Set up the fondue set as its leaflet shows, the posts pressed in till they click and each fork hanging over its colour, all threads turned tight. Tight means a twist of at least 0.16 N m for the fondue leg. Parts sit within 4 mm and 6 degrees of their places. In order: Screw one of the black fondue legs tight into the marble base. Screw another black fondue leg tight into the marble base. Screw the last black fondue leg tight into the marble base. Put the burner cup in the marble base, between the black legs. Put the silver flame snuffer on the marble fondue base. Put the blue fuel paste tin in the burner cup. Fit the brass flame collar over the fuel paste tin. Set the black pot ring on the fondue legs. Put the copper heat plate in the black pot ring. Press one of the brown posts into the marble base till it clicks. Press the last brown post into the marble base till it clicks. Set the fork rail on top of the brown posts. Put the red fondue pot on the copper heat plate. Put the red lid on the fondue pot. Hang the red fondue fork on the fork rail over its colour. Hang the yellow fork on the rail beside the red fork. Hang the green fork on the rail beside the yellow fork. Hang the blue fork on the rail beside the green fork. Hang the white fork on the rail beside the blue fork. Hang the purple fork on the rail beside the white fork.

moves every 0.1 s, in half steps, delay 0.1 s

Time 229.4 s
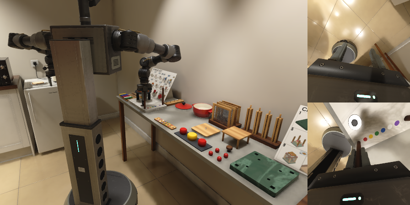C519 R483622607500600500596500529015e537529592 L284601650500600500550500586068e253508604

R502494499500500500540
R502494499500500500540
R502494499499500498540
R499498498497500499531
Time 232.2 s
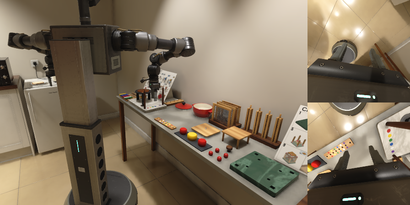C519 R504613575500600499454501589060e557518560 L284601650500600500550500586068e253507604

R530534453500410500500
R530534453500408500500
R530534453501408502500
R531534455501410502500
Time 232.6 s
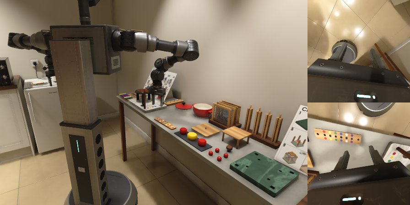C519 R510620565500600499409501541060e560521544 L284601650500600500550500586068e253507604

R530534453500410500500
R530536453500408500500
R531538455501410502500
R529540456501418502500
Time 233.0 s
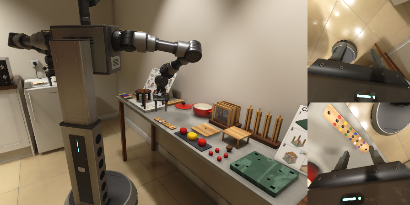C519 R517628556500600499403500477060e560521530 L284601649500600500550500586068e253507604

R525540458500428500500
R521536467500452500500
R516532478500474500500e500502496
R508520489e500502504
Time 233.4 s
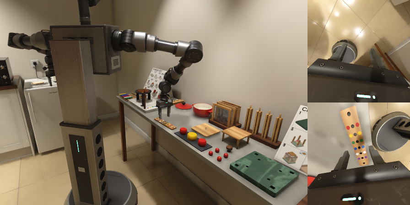C519 R521636548501600499418500443060e560521525 L284601649500600500550500586068e253507604

hold
hold
hold
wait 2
R498520501501498502500
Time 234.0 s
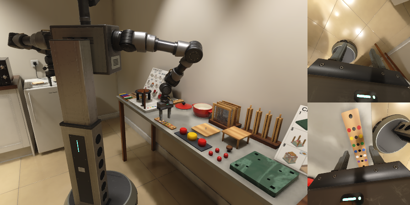C519 R522637548501600499418500443060e560521526 L284601649500600500550500586068e253507604

R496540502
R498544501
R500534500
R500518500
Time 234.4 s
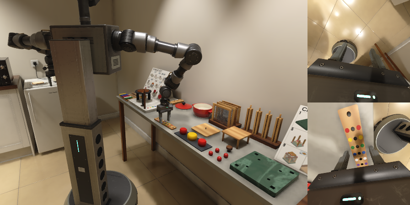C519 R521644548500600500419500442060e559526530 L284601650500600500550500586068e253507604

hold
hold
hold
R500500500501500502460
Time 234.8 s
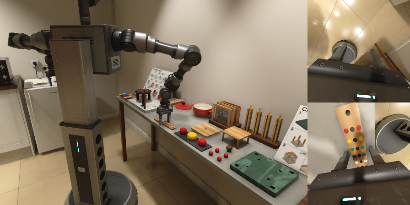C519 R521646548500600500419500442060e559527531 L284601649500600500550500586068e253507604

R500500500501500502460
R501500497500500500460
R499500498500500500460
R500500500500500500490
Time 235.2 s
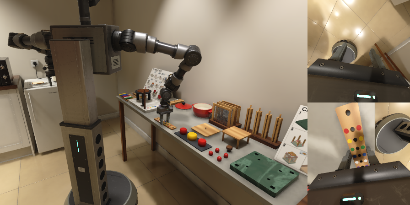C519 R521646548499600500419500442044e559526530 L284601649500600500550500586068e253507604

R500500500500500500490
R500496500500500500490
R500474504500502500500
R497450515500508500500
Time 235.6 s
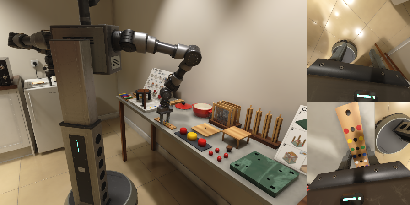C519 R521644549499600500418500442043e559525529 L284601650500600500550500586068e253507604

R489428540500524500500
R481418564500544500500
R479416581499558498500
R478420588497564499500
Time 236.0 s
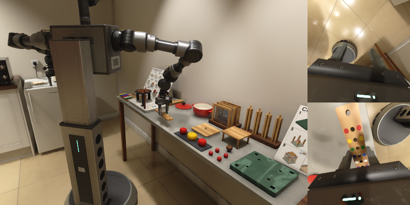C519 R518627560499600501405500468043e560520531 L284601649500600500550500586068e253507604

R476424593498566501500
R476424596500570500500
R475428594500568500500
R474428597500568500500
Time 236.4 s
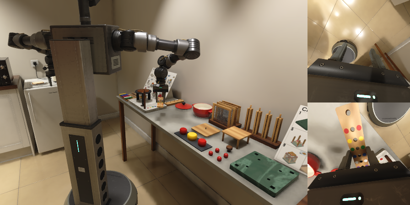C519 R513611580499600501401499516043e560517549 L284601649500600500550500586068e253507604

R472428598498570501500e481452602
R473430600498570501500e474430606
R474436602499570498500e466430599 Le500500500
R473446600500566500500e459434591
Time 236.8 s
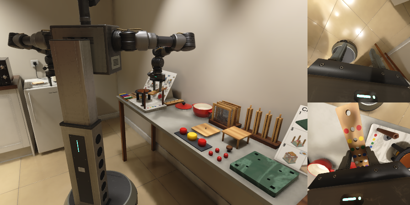C519 R507597601499600501422499562043e554505570 L284602649500600500550500586068e253507604

R476470592500554500500e458456580 Le501500502
R479494581500542500500
R487520549500524500500
R495530521501510502500
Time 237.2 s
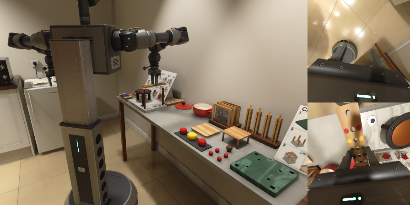C519 R502594618500600500445500583043e547500584 L284602650500600500550500586068e253507604

R500522504503504501500
hold
R501500497500500500500
hold
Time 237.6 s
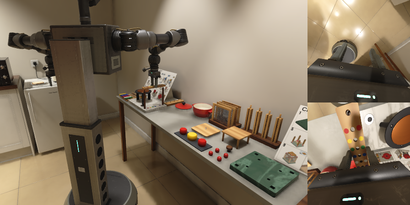C519 R503597618499600501447499584043e546502585 L284601649500600500550500586068e253507604

hold
R499502503499500498500
R499506503
R500512500
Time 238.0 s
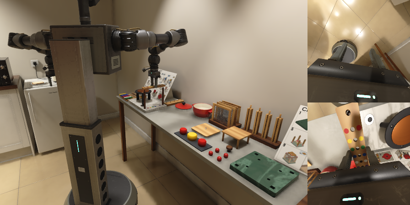C519 R502598619500600500447500585043e546503586 L284601650500600500550500586068e253507604

R500518500
R500520500
R500518500
R500512500
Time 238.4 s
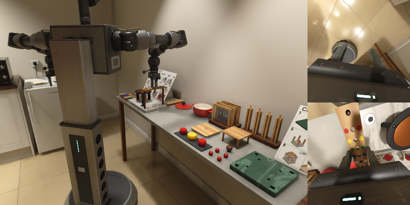C519 R502602619500600500446500584043e546505586 L284601650500600500550500586068e253507604

hold
hold
R500502500500500500511
hold
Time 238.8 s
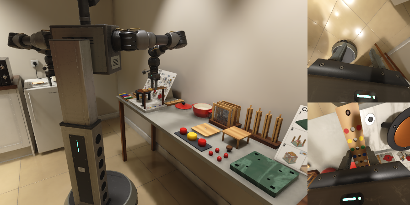C519 R502602619500600500447500585043e545506586 L284601649500600500550500586068e253507604

hold
hold
R500486500
R500464500
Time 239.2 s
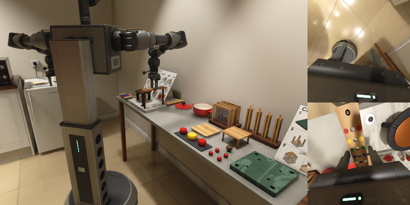C519 R502601619500600500446500584054e546505586 L284601650500600500550500586068e253507604

R513446495500496500500
R537438485500492500500
R568456474500484500500e536468431
R600488462500474500500e543488410
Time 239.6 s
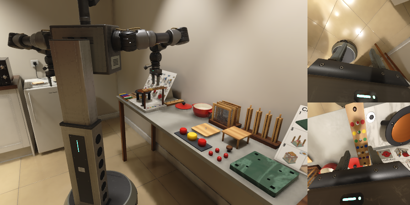C519 R510590616500600501441500581054e550498577 L284602650500600500550500586068e253507604

R616520455500466500500e541510405
R619538456500464500500
R616546458499464498500
R611548458499464498500
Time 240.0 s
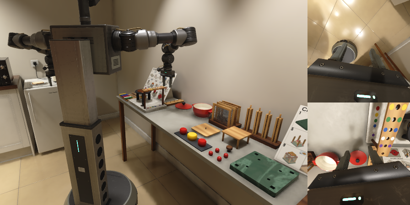C519 R534597607500600500423500564054e558502558 L284601649500600500550500586068e253507604

R611550458499464498500
R610552461500464500500
R612554460500464500500
R609556459502464499500
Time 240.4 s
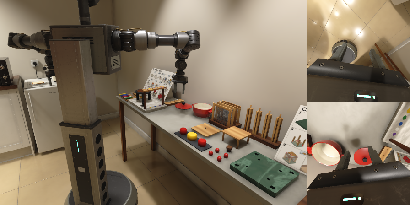C519 R558608598499600500409500541054e560507547 L284601649500600500550500586068e253507604

R600558463501468497500
R587558468501474497500
R565554477500480500500
R538544487500490500500
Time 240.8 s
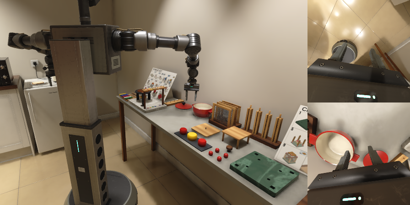C519 R577620591500600500403500523054e560512546 L284601649500600500550500586068e253507604

R518530495
R504514500502498499500
hold
hold
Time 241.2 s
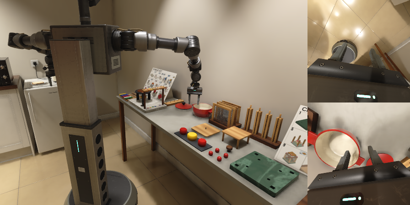C519 R579624591500600500402500521054e560514548 L284601650500600500550500586068e253507604

R500498500
hold
R500502500500500500468
R498516501
R498530501
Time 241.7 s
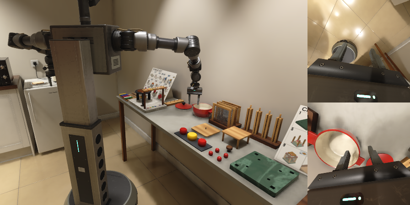C519 R579626591500600500402500521052e560515548 L284601649500600500550500586068e253507604

R501540502e495530516
R501544502e494532519
R502536499e495526512
R500524500500500500500
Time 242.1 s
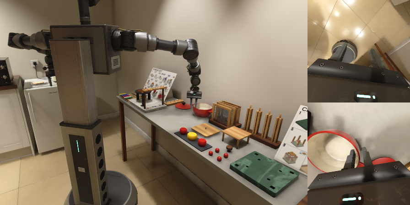C519 R579634591500600500402500521022e558521552 L284601650500600500550500586068e253507604

R499512498
hold
hold
R500500500500500500478
hold
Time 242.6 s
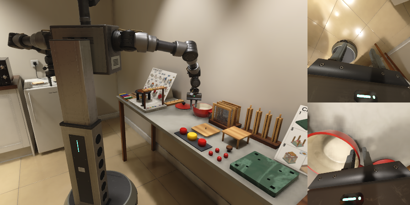C519 R579636591500600500402500521022e558522552 L284601649500600500550500586068e253508604

hold
hold
R498500501500500500500
R498502501
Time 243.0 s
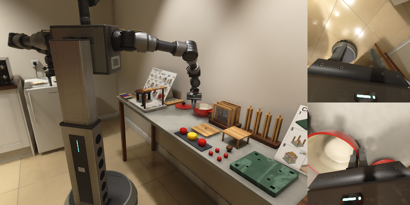C519 R580636591501600500402501521006e558522552 L284601649500600500550500586068e253508604

R498496501
R498476501
R496450502
R494418505
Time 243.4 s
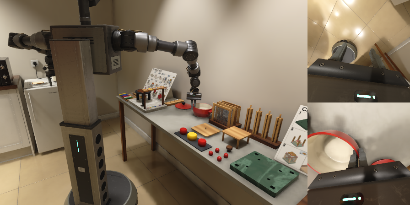C519 R579633591499600500402499521006e559519550 L284601650500600500550500586068e253508604

R481396512
R464388521
R449396529
R439412539
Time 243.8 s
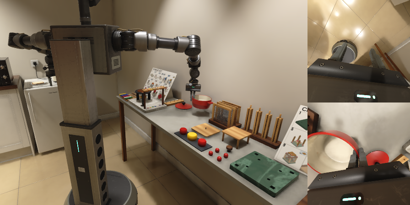C519 R574613594500600500402500522006e561510544 L284601649500600500550500586068e253508604

R431424545
R420436550498500496500e498472535
R413444554e493472551
R410452556e491478556
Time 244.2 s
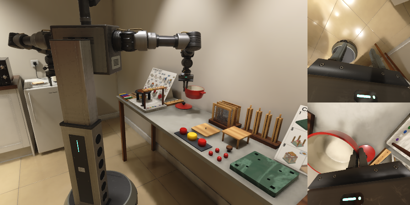C519 R559599603500600499402500522006e560505550 L284601649500600500550500586068e253507604

R408458557e486482564
R408466557e480476574
R408466557e473464582
R407464555500500496500e465454588
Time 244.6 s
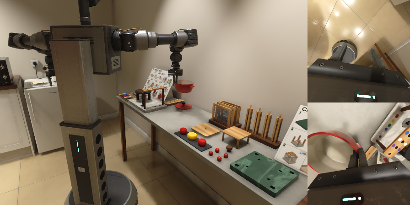C519 R539591615500600499402500522006e556500564 L284601649500600500550500586068e253508603

R407464555e458456589
R407464555e455468587
R409466554500498496500e448464586
R411466553e441456582
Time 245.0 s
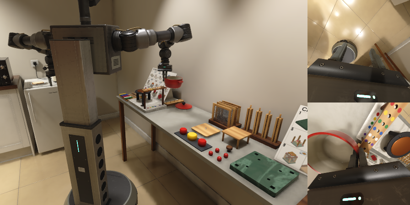C519 R519585627500600499403501522006e547492582 L284601650500600500550500586068e253507604

R411466553e434460582
R409464554500500496500e431470579
R409464554e426472575
R407466555e417458570
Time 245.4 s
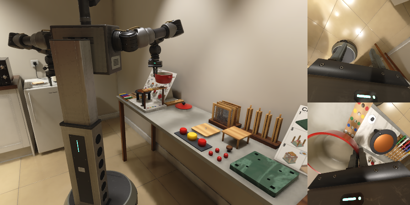C519 R500579639501600499403502522006e533486598 L284601650500600500550500586068e253508604

R407468555e411460567
R407478555e408478566
R407490555500500496500e407496564
R412514552e408516561
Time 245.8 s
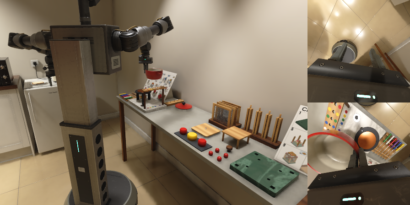C519 R480574651501600499403502522006e515481612 L284601650500600500550500586068e253507604

R419536549e410530556
R433564540e419546549
R451582528500500496500e433558540
R472586515e454568528
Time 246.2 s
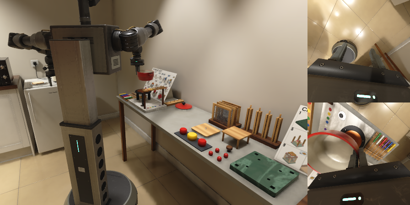C519 R464585660502600499403502522006e499491621 L284602650500600500550500586068e253508604

R486580507
R496562502
R502540499
R504518498
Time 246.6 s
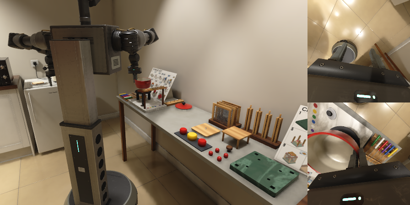C519 R460601662502600499403502522006e495502624 L284601650500600500550500586068e253508604

hold
R503494496500500496500
hold
R502494499499500494500
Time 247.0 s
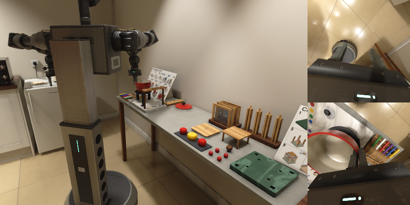C519 R460603662502600499403502522006e496503624 L284601650500600500550500586068e253508604

hold
hold
hold
hold
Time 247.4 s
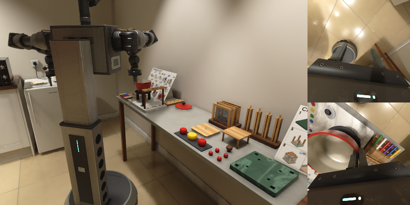C519 R461603663503600499403504522006e495503624 L284602650500600500550500586068e253508604

R500494496
hold
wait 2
R500492496
R501492493499502498500
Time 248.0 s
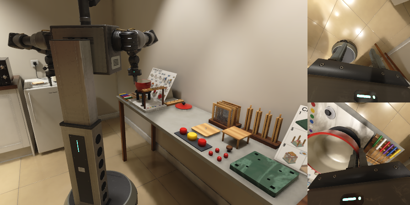C519 R460603662503600499403504522006e495503624 L284601650500600500550500586068e253508604

R502498495
R501506497
R501510497
R501510497
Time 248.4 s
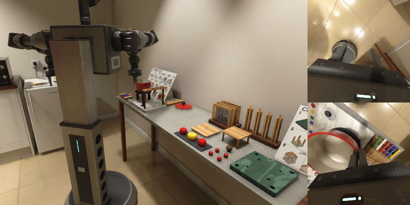C519 R460604661502600499403503523006e496504624 L284601650500600500550500586068e253508604

hold
hold
hold
R502500499502500499540
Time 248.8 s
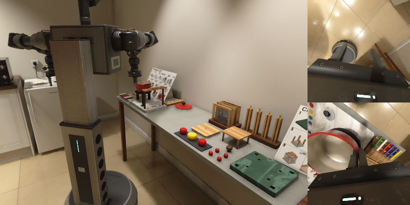C519 R460605661503600499403503523006e495505624 L284601650500600500550500586068e253508604

hold
hold
R500500500499500498500
R500500500
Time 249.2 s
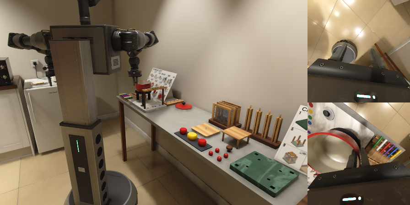C519 R461605661503600499403503523027e496505624 L284601649500600500550500586068e253508604

hold
hold
hold
R499488498
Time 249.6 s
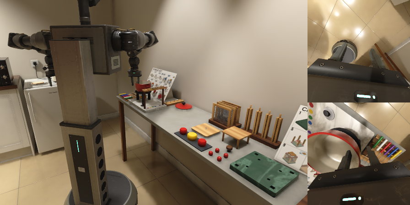C519 R461605661503600499403503523046e495505624 L284601649500600500550500586068e253508604

R499466498
R500448500
R498442501
R505432497
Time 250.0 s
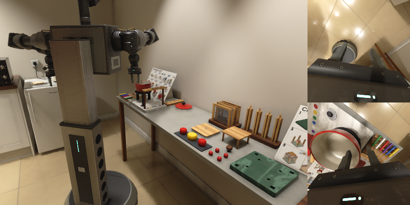C519 R460596661503600499403503523046e497499623 L284601650500600500550500586068e253508604

R520418494
R550426488
R586452475
R614484468499500503500
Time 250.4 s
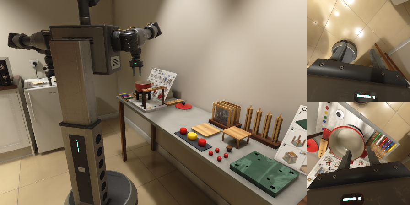C519 R470581659503600499403503523046e507489618 L284602650500600500550500586068e253508604

R620512467e590500448
R621532469e581510449
R618542468e575522450
R612546469e572526447
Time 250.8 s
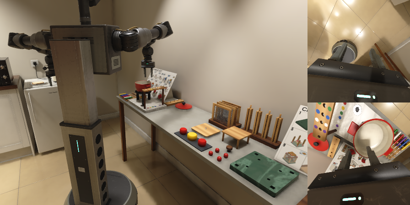C519 R496587652502600499403502523046e525491607 L284601649500600500550500586068e253508604

R615548470e566524445
R617548469503500501500e558528447
R617548469e552526448
R617548469e549536447
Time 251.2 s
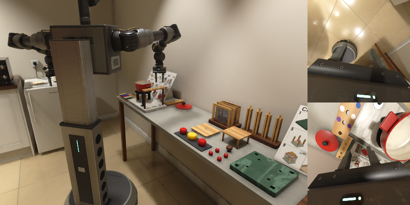C519 R521597645501600500403501523046e538496595 L284601649500600500550500586068e253508604

R614548468500498500500e544548450
R612548469e534542457
R612554469500500500500e525542466
R607560471e517550476
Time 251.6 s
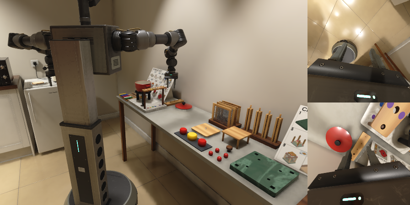C519 R545608638500600500403500522046e545506586 L284601649500600500550500586068e253508604

R603568473
R591576475
R568578483e488570502
R542572489503500501500
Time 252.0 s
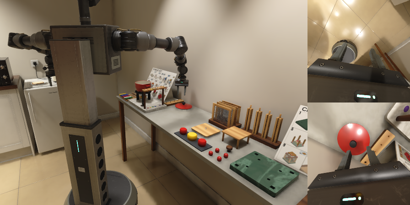C519 R564624633500600500403500522046e545519585 L284601649500600500550500586068e253508604

R522558495
R507534501
R500516500
hold
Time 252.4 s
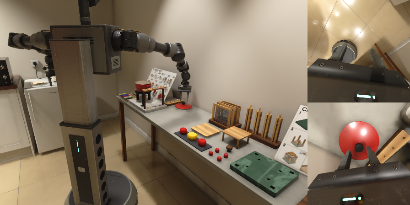C519 R567632633500600501403499522046e542527587 L284601650500600500550500586068e253508604

hold
hold
hold
R499500503
hold
